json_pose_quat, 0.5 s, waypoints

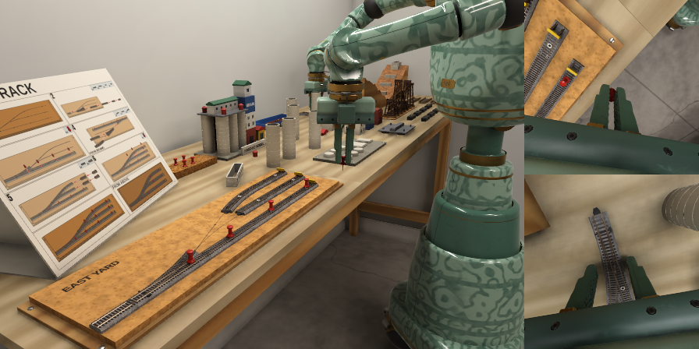R 317 -585 6, 1 0 -100, 78 63 1, 41. L 578 272 68, 0 0 -100, -94 34 0, 9. Base. Camera 937 1068 318, -22 -92 -31, -97 24 -3
{"right": {"position": [0.317, -0.585, 0.006], "rotation": [0.002, 0.432, 0.902, 0.003], "gripper": 0.041}, "left": {"position": [0.578, 0.272, 0.068], "rotation": [0.001, -0.576, 0.818, -0.002], "gripper": 0.009}, "base": [0.000, 0.000, 0.000]}

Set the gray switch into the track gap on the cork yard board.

{"right": {"position": [0.318, -0.585, -0.002]}, "left": {"position": [0.578, 0.273, 0.068], "gripper": 0.000}}
